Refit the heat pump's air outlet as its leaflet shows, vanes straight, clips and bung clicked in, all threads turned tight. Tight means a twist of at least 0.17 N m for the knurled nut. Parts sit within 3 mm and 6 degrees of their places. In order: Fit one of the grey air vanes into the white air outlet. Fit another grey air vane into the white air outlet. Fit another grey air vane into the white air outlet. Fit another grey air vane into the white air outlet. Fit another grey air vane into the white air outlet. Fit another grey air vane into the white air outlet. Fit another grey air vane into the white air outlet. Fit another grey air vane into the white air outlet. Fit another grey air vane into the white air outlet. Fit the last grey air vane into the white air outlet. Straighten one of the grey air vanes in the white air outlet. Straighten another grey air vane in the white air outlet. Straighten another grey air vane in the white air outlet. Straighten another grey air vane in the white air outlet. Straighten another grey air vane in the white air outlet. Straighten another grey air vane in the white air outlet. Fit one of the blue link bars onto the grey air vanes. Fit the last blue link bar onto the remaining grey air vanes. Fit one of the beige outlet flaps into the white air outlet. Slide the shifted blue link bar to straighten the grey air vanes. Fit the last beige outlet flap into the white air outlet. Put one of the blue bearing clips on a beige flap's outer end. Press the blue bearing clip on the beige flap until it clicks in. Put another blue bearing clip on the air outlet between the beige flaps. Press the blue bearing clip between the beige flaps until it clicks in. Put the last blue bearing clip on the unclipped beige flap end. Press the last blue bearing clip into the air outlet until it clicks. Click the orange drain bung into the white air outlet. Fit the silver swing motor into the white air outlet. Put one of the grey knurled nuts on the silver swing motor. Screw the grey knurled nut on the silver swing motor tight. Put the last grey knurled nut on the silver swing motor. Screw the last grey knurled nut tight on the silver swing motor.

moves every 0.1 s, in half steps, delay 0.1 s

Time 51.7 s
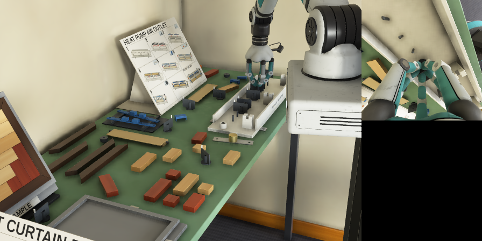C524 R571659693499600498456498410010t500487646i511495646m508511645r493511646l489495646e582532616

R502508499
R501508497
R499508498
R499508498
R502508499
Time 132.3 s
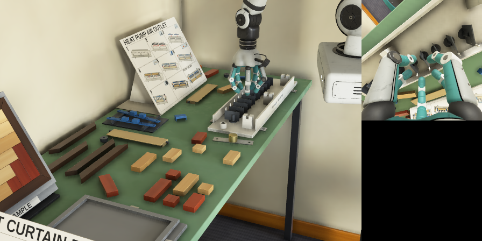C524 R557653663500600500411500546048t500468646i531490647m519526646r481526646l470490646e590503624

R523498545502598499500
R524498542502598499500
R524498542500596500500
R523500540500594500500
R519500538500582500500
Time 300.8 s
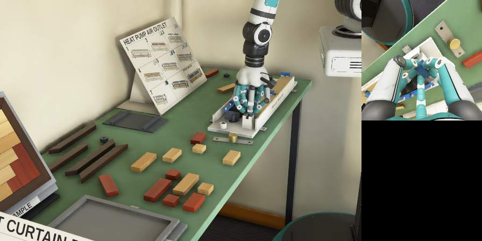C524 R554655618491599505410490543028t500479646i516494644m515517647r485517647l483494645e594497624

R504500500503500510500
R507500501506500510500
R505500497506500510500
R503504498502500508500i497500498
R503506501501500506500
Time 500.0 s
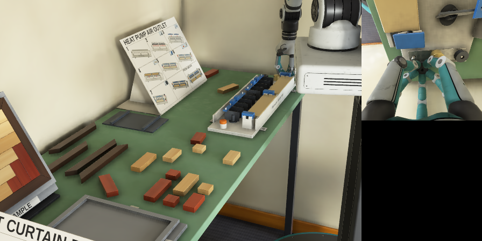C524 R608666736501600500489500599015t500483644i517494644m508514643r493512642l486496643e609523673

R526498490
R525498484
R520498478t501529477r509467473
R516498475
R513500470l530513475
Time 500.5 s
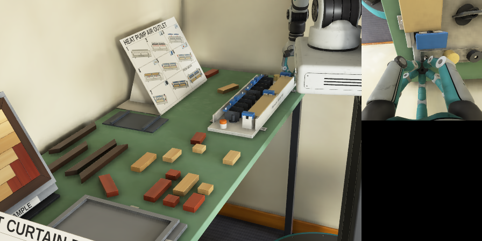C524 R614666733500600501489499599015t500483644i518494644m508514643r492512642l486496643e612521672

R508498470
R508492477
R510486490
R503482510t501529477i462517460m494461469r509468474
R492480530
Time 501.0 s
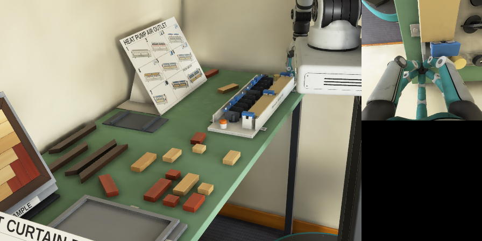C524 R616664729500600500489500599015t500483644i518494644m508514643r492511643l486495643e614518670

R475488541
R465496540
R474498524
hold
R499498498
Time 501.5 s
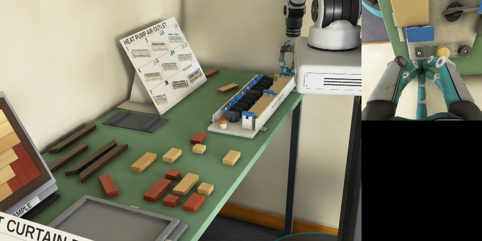C524 R611662737501600500489500599015t500483644i517494644m508514643r492511643l486495643e611520672

hold
R497500499
R485506506t501529477i461517459r509469475l529513475
R472514511
R479516500
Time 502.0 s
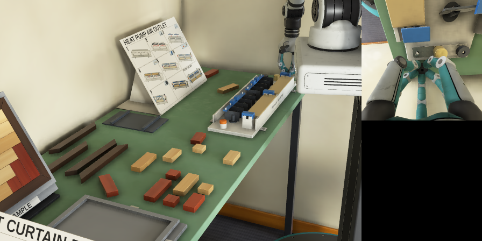C524 R608664738500600500489500599015t500483644i517494644m508514643r492511643l486495643e609522673

R498514485
R515508485
R524502489
R525498488
R525498484
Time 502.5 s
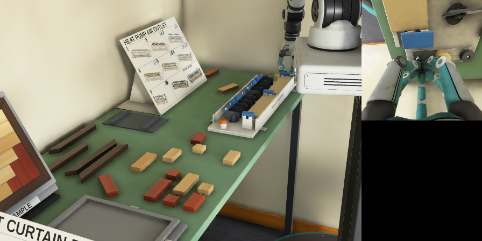C524 R611666736500600500489500599015t500483644i517494644m508514643r492511643l486495643e610523673

R521498479
R517498477
R511498471t501530476i461517458m493461468r509469476l529512476
R506498469t501529477
R508492477
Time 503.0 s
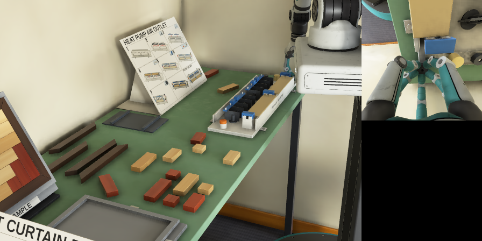C524 R615666729500600501489499599016t500483644i517495644m507514643r491511643l486495644e613519671

R510484490
R503482510t501530476l529513476
R492482530t501530476
R475488541t501529477i461516458r510470476
R463496541
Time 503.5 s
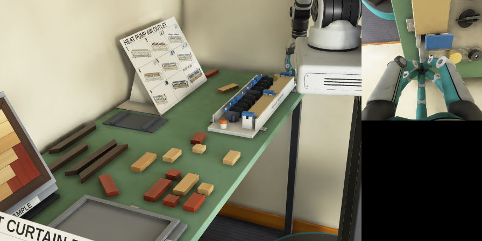C524 R614662734500600500489500599016t500483644i517495644m507514643r491511643l486495644e612519671

R460506531t501529477
R464512518t501529477
R479516500t501529477
R499514487t501529476
R515508485t501529476
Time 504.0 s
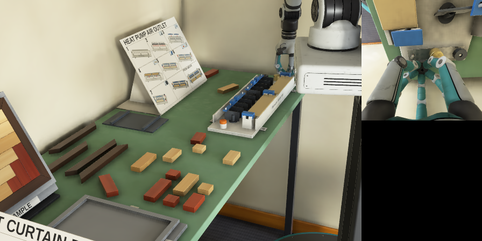C524 R607666737501600500489500599016t500483644i517495644m507514643r491512643l486495644e609523674

R522502490t501529477r511470476
R525498488t501529477
R525498484t501529477
R521498479t501529477
R516498475t501529477l528513476
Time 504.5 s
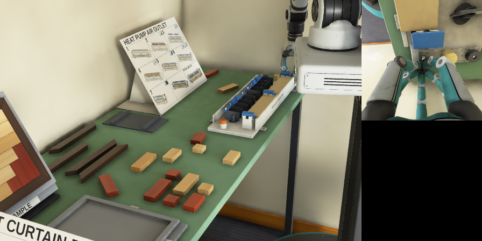C524 R613666734500600501489499599016t500483644i517495644m507514643r491512643l486495644e612521673

R511498471t501529477
R507498471t501529477
R508492477t501529477
R509484488t501529477
R503482510t501529477r511471476
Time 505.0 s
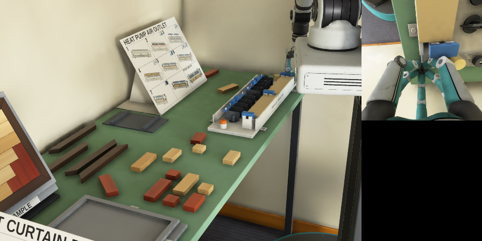C524 R616665728500600501489499599016t500483644i517495643m507514643r491512643l486495644e614518670

R493482532t501529477
R478488542t501529477l528513477
R463496541t501529477
R458506531t501529477
R462512519t501529477
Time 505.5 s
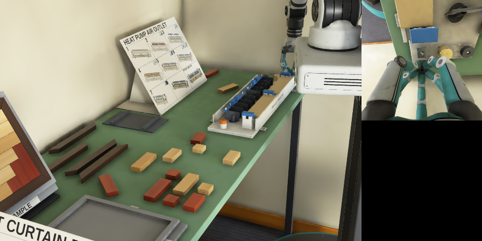C524 R611663737500600500489500599016t500483644i517495643m507514643r491512643l486495644e611520672

R479516500t501529477i461515458
R499514487t501529477
R514508483t501529477
R523502487t501529478
R526498490t501529478
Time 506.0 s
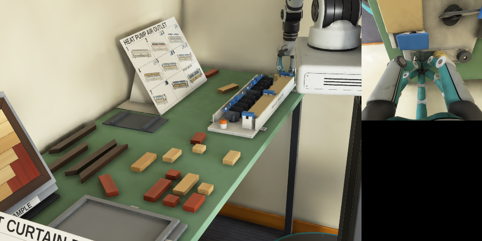C524 R610666736500600500489500599016t500483644i517494643m507514643r491512643l486495644e610523673

R526498485t501529478r512471476
R521498479t501529478
R516498475t501529478
R511498471t501529477
R507498471t501529478
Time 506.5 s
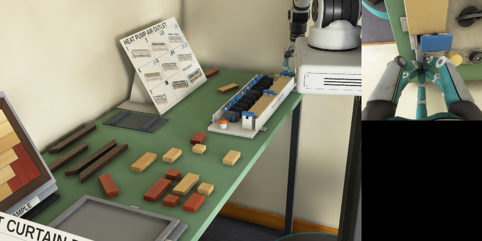C524 R615666731500600501489499599016t500483644i517494643m507514643r491512643l486495644e613520672

R508492477t501529478
R509486488t501529478
R503482510t501529478
R493480532t501529478
R477488540t501529478r512471477
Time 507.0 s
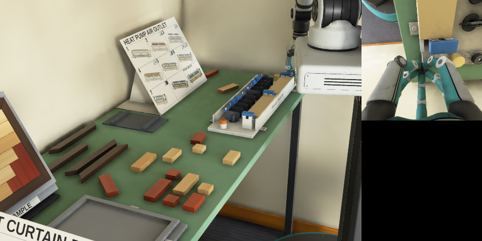C524 R616663730500600501489499599016t500483644i517494643m507514643r491512643l486495644e614518670

R467496539t501529478
R474498524t501529478
Rt501529477
R499498498t501529477r512471476
Rt501529477
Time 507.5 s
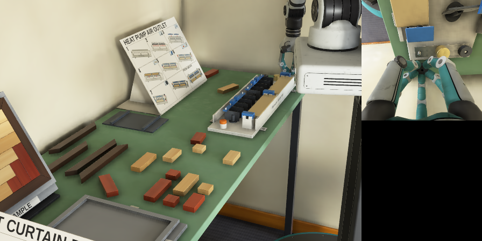C524 R611662737501600500489500599016t500483644i517494643m507514643r491512643l486495644e611521672

R497500499t501529478
R484506504t501529478
R471514509t502529478m492461468
R479516500t502529478
R498514488t502529478
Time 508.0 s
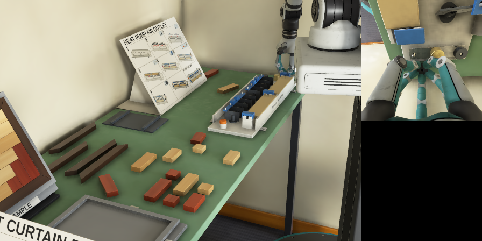C524 R607665738501600500489500599016t500483644i517494643m507514643r491512643l486495644e609523674

R515508485t502529477i461516457l528512477
R524502489t502529477
R526498490t502529478
R525498484t502529478
R521498477t502529478
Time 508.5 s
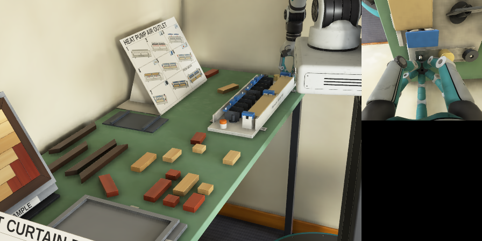C524 R612666735500600500489500599016t500483644i517495643m507514643r491512643l486495644e611522673

R516498475t502529478
R511498471t502530476
R507498471t502529477i461515458
R508492477t502529477
R510486490t502529478
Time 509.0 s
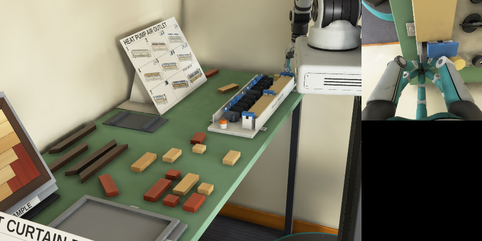C524 R616666728500600501489499599016t500483644i517495643m507514643r491512643l486495644e613519670

R503482510t502529477r513472476
R492480530t502529478
R475488541t502529478
R463498541t502529477
R459506532t502529477
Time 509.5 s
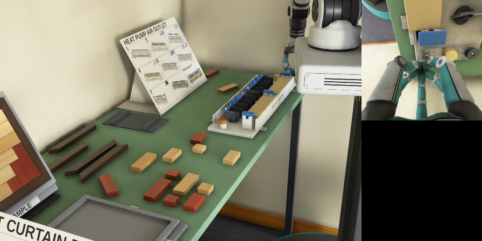C524 R613663735500600500489500599016t500483644i517495643m507514643r491512643l486495644e612519671

R462512519t502529477
R481516499t502529478
R499514487t502529478
R515508485t502529477
R523502487t502529477
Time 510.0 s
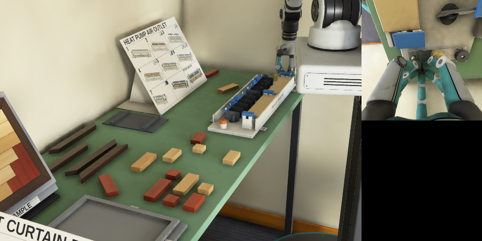C524 R608666737500600500489500599016t500483644i517495643m507514643r491512643l486495644e609523674

R525498488t502529477
R525498484t502529478
R521498479t502529478i461515458
R517498477t502529478
R511498471t502529477
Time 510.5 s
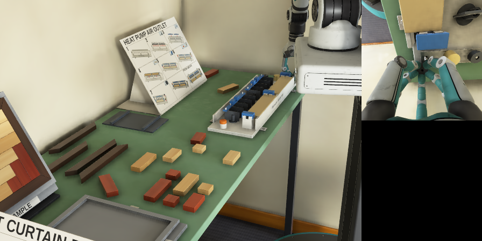C524 R614666732500600501489499599016t500483644i517495643m507514643r491512643l486495644e613521672

R507498468t502529477
R508492477t502529478
R510486490t502529478
R503482510t502529477
R492480530t502529478
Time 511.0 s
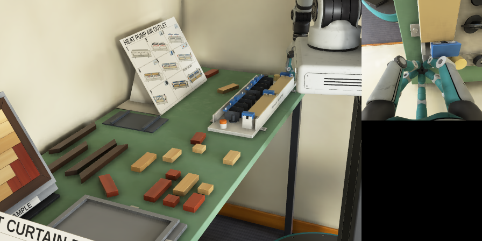C524 R616664729500600500489500599016t500483644i517495643m507514643r491512643l486495644e614518670

R475488541t502529478
R463498541t502529478
R459506532t502529478l528513478
R462512519t502529478
R479516500t502529478
